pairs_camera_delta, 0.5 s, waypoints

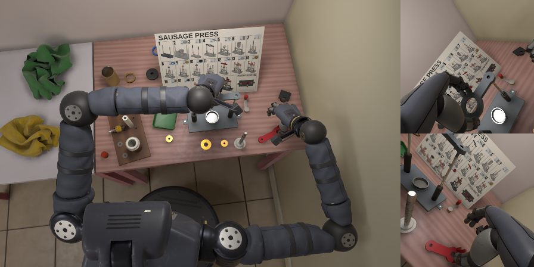R 278 -40 1025, 0 27 96, -34 -91 26, 64, tips 15 7 124, 24 86 125, 7 86 125, -10 40 66, -22 39 60. L 49 -126 945, 1 27 96, -34 91 -25, 48, tips 15 -12 124, 24 -75 126, 7 -75 125, -10 -43 56, -22 -42 51. Base. Camera 1869, 0 -27 -96

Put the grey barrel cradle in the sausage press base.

R: position x=+0 y=+0 z=+0 thumb thumb_x=+0 thumb_y=-1 thumb_z=+0 index index_x=+0 index_y=+0 index_z=+0 middle middle_x=+0 middle_y=+1 middle_z=+0 ring ring_x=+0 ring_y=+0 ring_z=+0 little little_x=+0 little_y=+0 little_z=+0 | L: position x=+1 y=+22 z=+79 grip=-15 thumb thumb_x=+3 thumb_y=-30 thumb_z=-6 index index_x=-2 index_y=+18 index_z=-4 middle middle_x=+0 middle_y=+13 middle_z=-4 ring ring_x=+0 ring_y=+1 ring_z=+0 little little_x=+1 little_y=+0 little_z=+0 | base forward=+0 left=+0 turn_left=+0.0
